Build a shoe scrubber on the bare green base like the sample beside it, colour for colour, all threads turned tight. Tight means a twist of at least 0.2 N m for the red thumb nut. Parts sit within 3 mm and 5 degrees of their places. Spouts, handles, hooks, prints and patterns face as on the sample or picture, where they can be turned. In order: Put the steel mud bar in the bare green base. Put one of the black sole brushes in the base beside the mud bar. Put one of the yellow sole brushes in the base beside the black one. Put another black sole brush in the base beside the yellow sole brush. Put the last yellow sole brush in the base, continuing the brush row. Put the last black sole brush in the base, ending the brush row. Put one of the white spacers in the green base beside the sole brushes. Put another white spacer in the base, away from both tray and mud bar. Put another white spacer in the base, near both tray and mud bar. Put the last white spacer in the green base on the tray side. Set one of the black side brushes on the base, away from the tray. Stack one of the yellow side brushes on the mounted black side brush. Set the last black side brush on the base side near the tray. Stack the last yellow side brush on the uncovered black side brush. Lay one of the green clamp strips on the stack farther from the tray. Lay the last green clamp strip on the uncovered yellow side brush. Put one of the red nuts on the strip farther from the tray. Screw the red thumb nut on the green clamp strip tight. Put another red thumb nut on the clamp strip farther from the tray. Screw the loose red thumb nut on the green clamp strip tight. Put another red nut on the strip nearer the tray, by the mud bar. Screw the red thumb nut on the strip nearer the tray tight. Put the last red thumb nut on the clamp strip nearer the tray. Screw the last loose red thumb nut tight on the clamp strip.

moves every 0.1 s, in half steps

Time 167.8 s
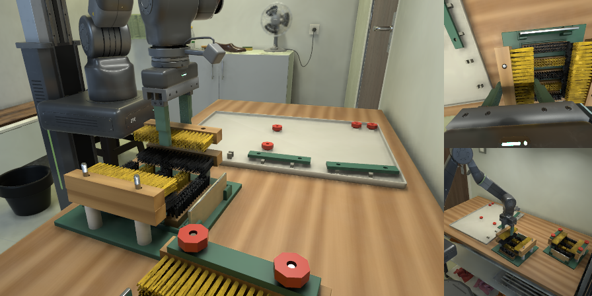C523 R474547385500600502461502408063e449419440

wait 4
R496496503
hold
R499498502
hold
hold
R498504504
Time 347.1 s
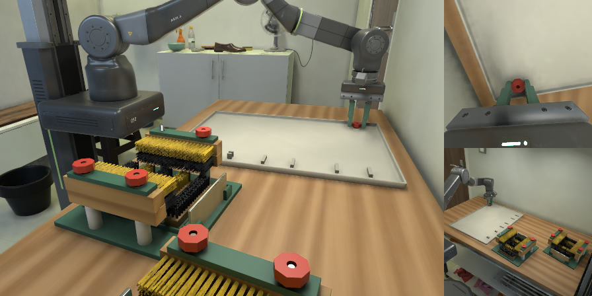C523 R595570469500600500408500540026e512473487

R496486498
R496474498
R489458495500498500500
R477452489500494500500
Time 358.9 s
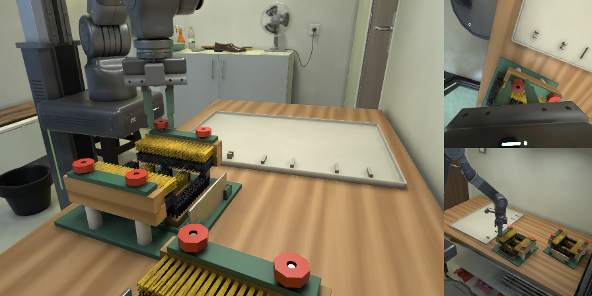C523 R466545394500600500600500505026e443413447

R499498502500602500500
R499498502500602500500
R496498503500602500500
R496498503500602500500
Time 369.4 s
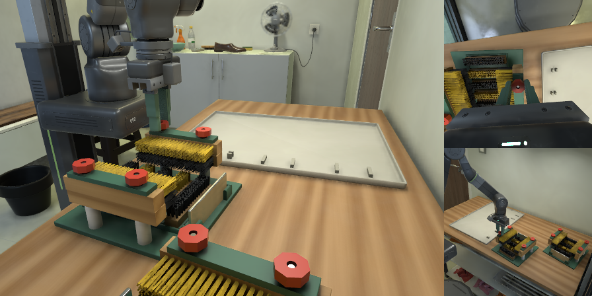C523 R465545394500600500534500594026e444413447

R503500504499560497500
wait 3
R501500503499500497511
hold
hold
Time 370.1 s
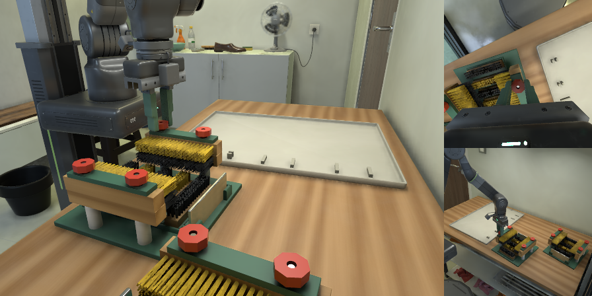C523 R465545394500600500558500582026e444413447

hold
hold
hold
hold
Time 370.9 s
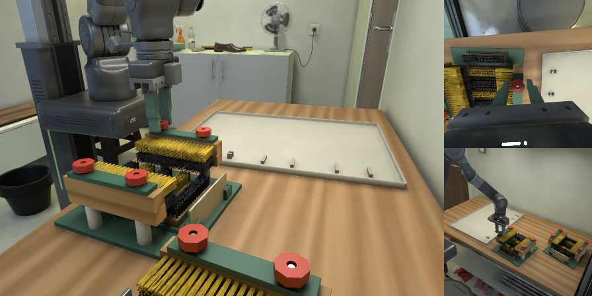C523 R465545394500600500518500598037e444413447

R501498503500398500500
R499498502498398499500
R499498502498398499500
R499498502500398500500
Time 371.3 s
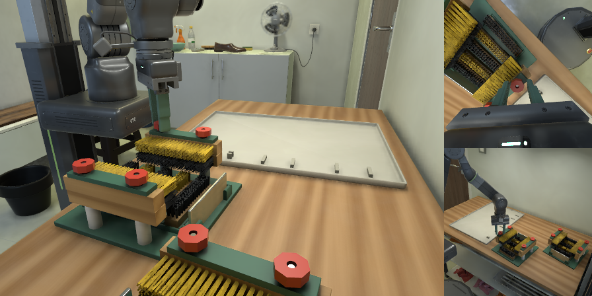C523 R466545394500600500444500583037e443413447

R499500502500396500500
R499500502500396500500
R499498502500398500500
R499498502500398500500
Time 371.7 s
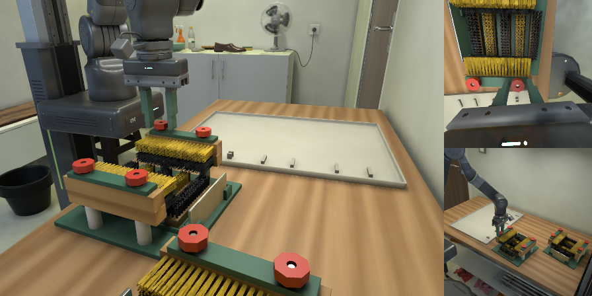C523 R466545394500600500402500519037e444413447

R499498502500398500500
R499498502498398499500
R499498502498396499500
R499498502499396502500
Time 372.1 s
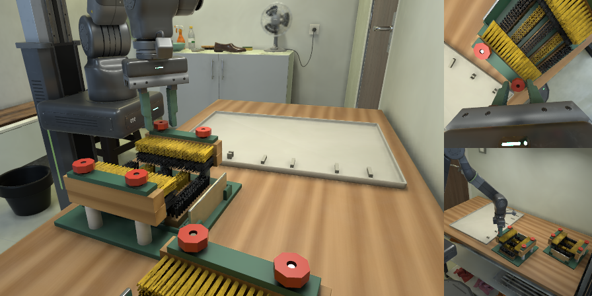C523 R466545394501600500418500443037e443413447

R499500502499398502500
R501500503500398500500
R499498502500398500500
R499498502498398499500
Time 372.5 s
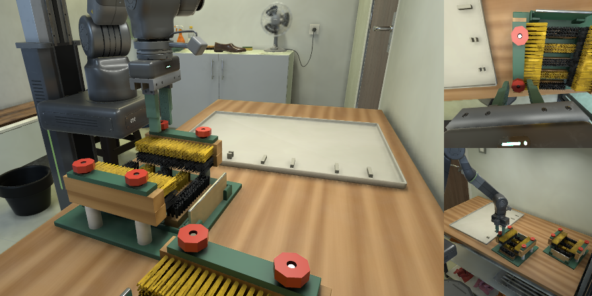C523 R466545394500600500472500404037e444413447

R498498504498398499500
R499498502500396500500
R499498502500396500500
R499500502500398500500
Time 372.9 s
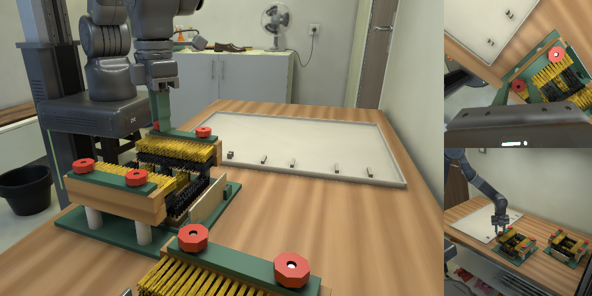C523 R466545394500600500548500412037e444413447

R499498502500398500500
R499498502498398499500
R499498502498398499500
R499498502500396500500
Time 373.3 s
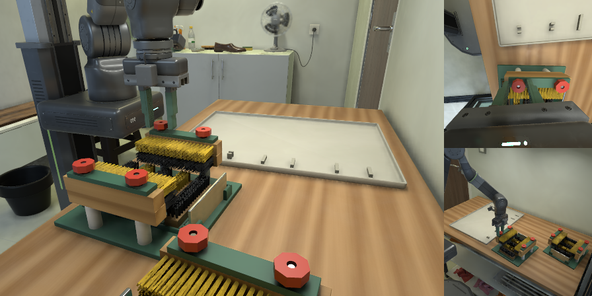C523 R466545394500600500598500481037e443413447

R499500502500404500500
R499500502498442499500
R499498502498480499500
hold
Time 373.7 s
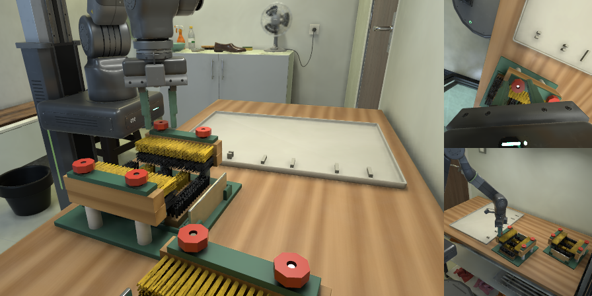C523 R466545394501600500598499518037e443413447

R499498502500500500478
hold
hold
hold
hold
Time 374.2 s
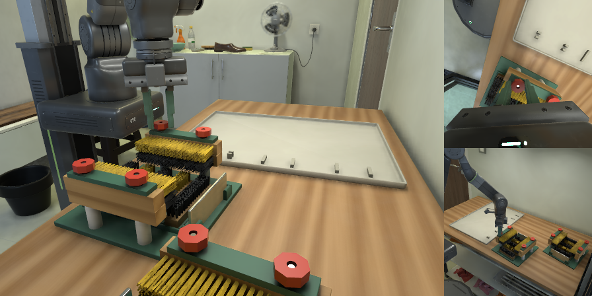C523 R466545394501600500598499518027e443413447

hold
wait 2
R499500502500544500500
R499500502500588500500
R499500502500602500500
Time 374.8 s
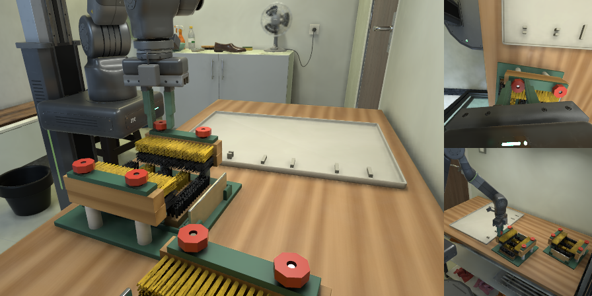C523 R466545394500600500597499475027e444413447

R499500502500602500500
R498500504500602500500
R498500504500602500500
R498500504502602501500
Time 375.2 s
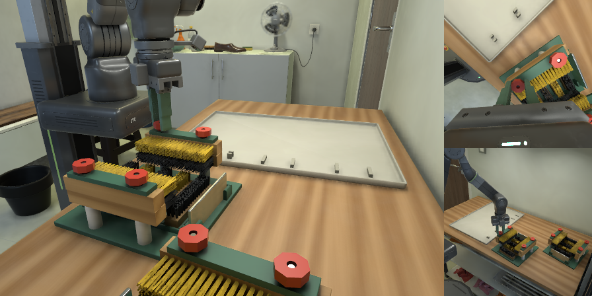C523 R466545394500600500552500414027e444413447

R496500503503604499500
R496500503501604498500
R496500503501602498500
R497500505501602498500
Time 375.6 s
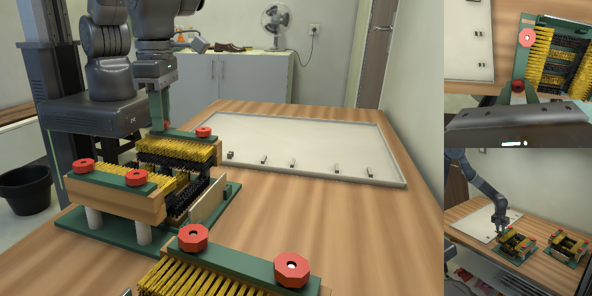C523 R466545394500600500476500403027e444413447

R497500505501604498500
R497500505501604498500
R497500505501602498500
R497500505501602498500
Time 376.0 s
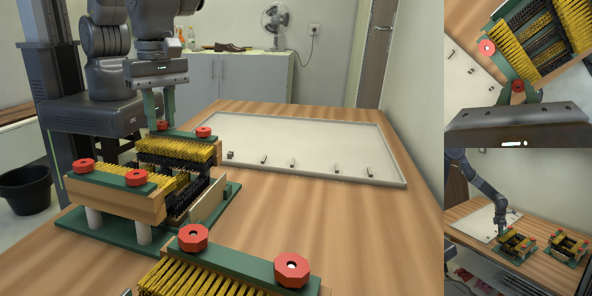C523 R466545394500600500420500440027e444413447

R497500505501604498500
R497500505501604498500
R497500505501602498500
R499500506501602498500
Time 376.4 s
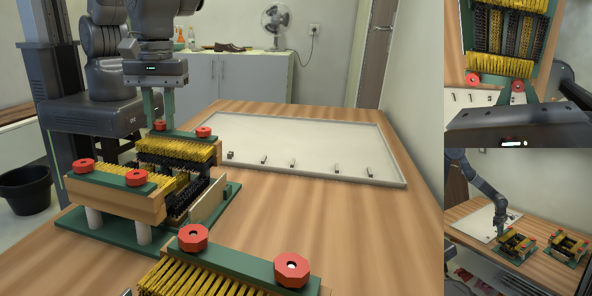C523 R466545394500600500403500524027e444413447

R499500506501602498500
R499500506501604498500
R499500506501604498500
R499500506501602498500
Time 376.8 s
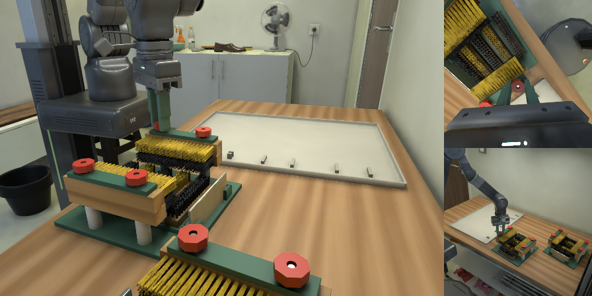C523 R465545394500600500441500580027e444413447

R500500504501602498500
R500500504501604498500
R500500504501604498500
R500500504501602498500
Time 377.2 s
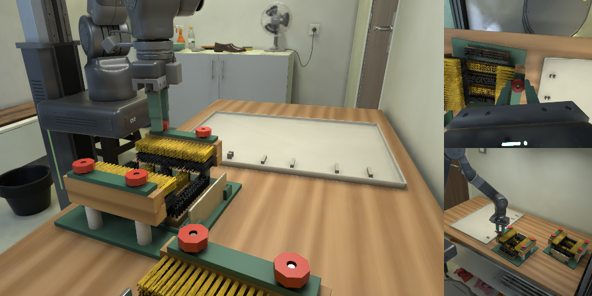C523 R465545394500600500524500597027e444413447

R500500504501594498500
R500500504498560499500
hold
hold
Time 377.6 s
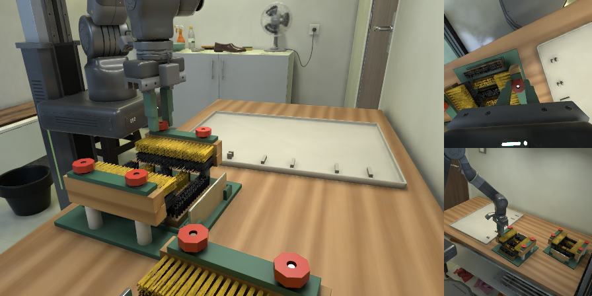C523 R465545394500600500557500582027e444413447

R501500503498500499500
R501500503498500499511
hold
hold
hold
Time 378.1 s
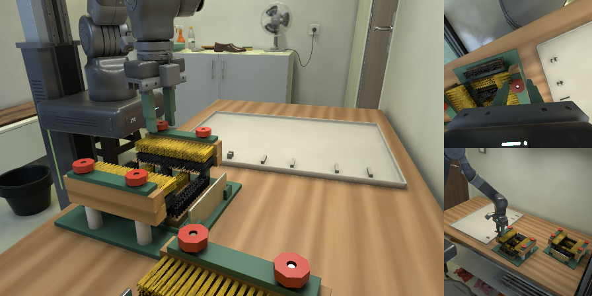C523 R466545394500600500558500582038e444413446

hold
hold
R499498502500456500500
R499498502500412500500
R499498502500398500500
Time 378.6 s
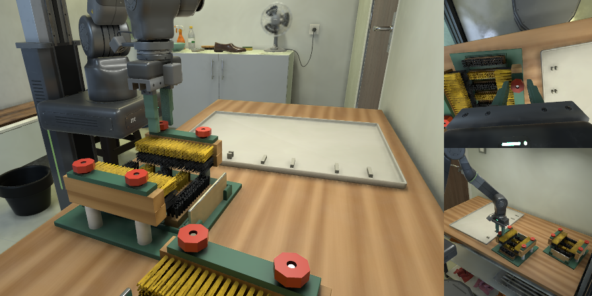C523 R466545394500600500537500593038e444413447

R499498502500398500500
R499498502500398500500
R499498502500398500500
R499498502500396500500
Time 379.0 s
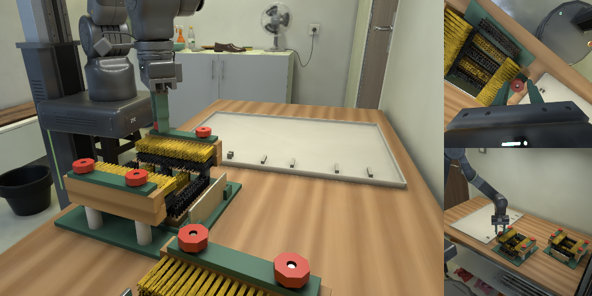C523 R466545394500600500452500588038e444413447

R499500502500396500500
R499500502500398500500
R499498502500398500500
R499498502498398499500
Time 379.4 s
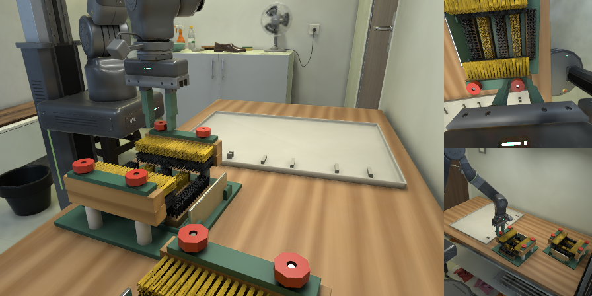C523 R466545394500600500404500528038e444413446

R499498502498398499500
R499498502500396500500
R499498502500396500500
R499500502500398500500
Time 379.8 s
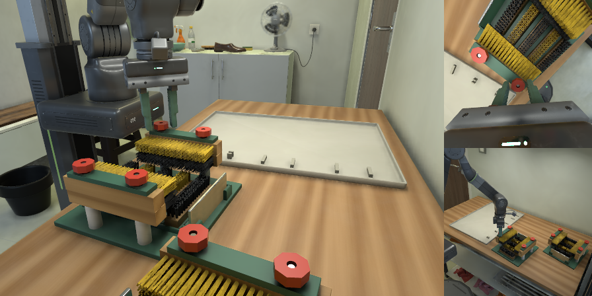C523 R466545394500600500408500460038e444413447

R499500502500398500500
R499498502500398500500
R498498504498398499500
R499498502498398499500
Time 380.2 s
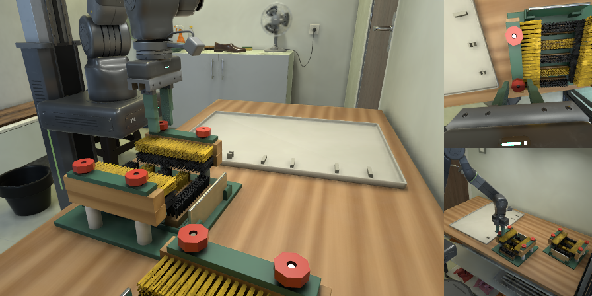C523 R466545394501600500472500404038e444413447

R499498502499396502500
R499498502499396502500
R499500502500398500500
R499500502500398500500
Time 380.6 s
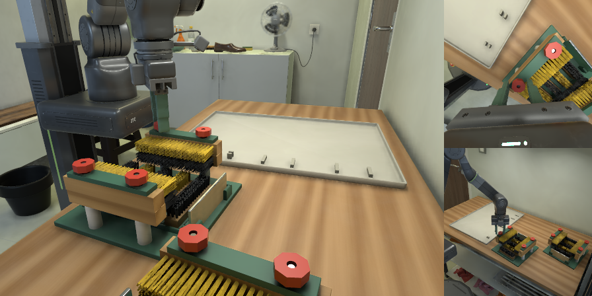C523 R466545394500600500539500408038e444413446

R499498502498398499500
R501498503498398499500
R499498502500398500500
R499498502500396500500
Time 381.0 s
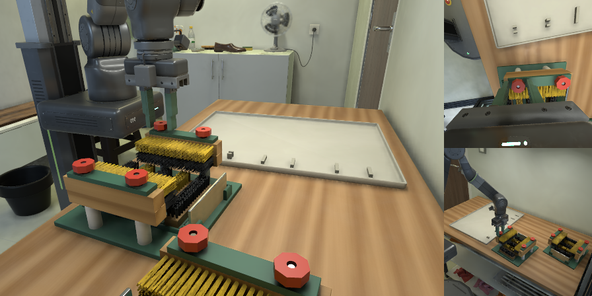C523 R466545394500600500593500462038e444413447

R499498502500404500500
R498500504500442500500
R499500502500480500500
hold
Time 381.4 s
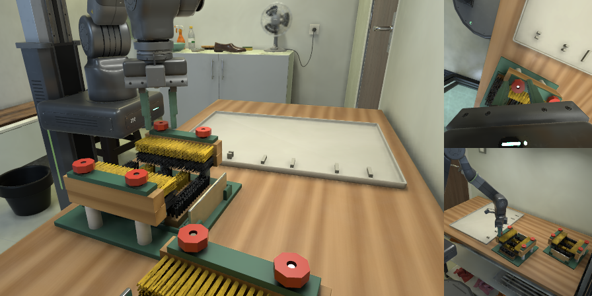C523 R466545394500600500598500518038e444413446

R499498502498500499478
hold
hold
hold
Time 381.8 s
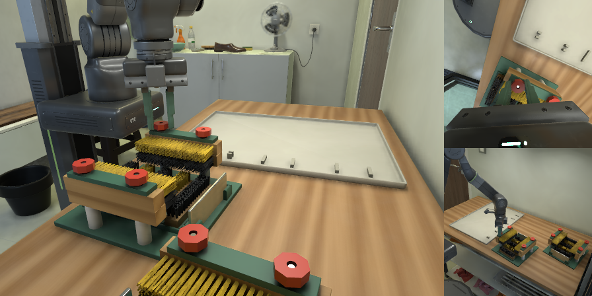C523 R466545394500600500598500518027e444413447

hold
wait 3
R499498502500544500500
R499498502500588500500
R499498502500602500500
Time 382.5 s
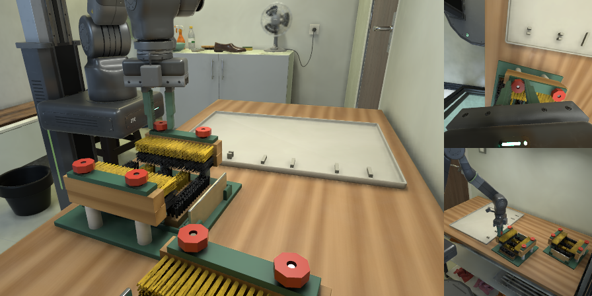C523 R466545394500600500599500485027e444413447

R499498502501602498500
R497498501501602498500
R497498501501602498500
R496498503501602498500
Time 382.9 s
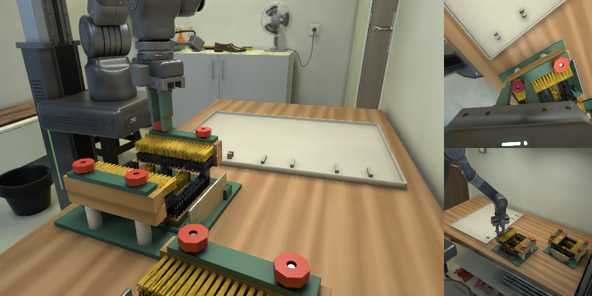C523 R466545394500600500560500420027e444413447

R496498503501602498500
R496498503501604498500
R496498503501604498500
R496498505501602498500
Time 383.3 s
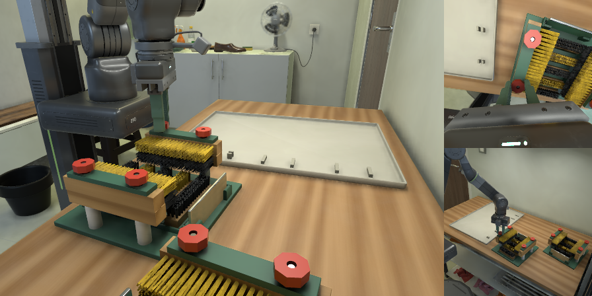C523 R466545394500600500485500401027e444413446

R496498505500602500500
R496498505500604500500
R497498505500604500500
R497498507500602500500
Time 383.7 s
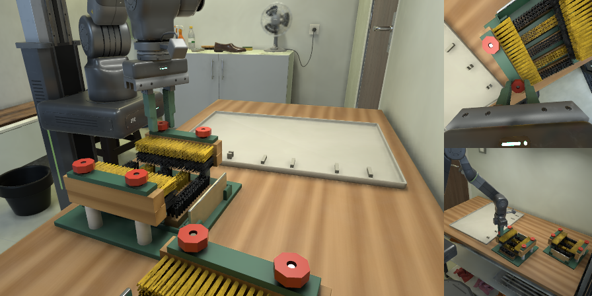C523 R466545394500600500420500440027e444413446

R497498507500602500500
R497498507500602500500
R497498507500604500500
R498498508500604500500
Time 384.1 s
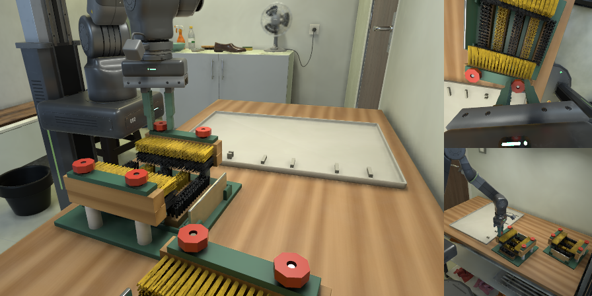C523 R466545394501600500401501514027e444413446

R499498506502602501500
R499498506502602501500
R499498506502602501500
R501498507503602499500
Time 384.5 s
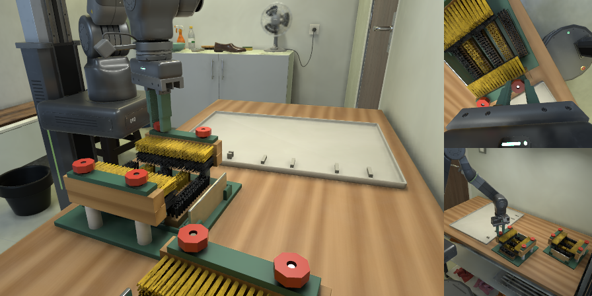C523 R465545394500600499440501580027e444413446

R501498507503604499500
R502498505501604498500
R502498505501602498500
R502498505501602498500
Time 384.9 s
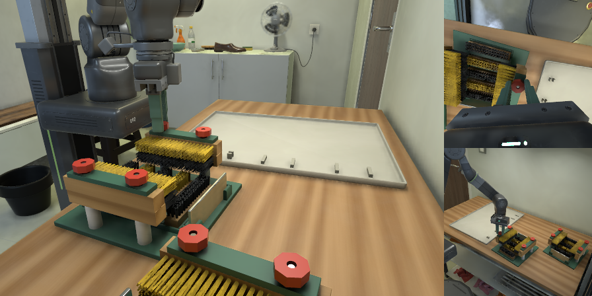C523 R465545394500600500514500599027e444413447

R502498505501596498500
R503498504501560498500
hold
R501498503
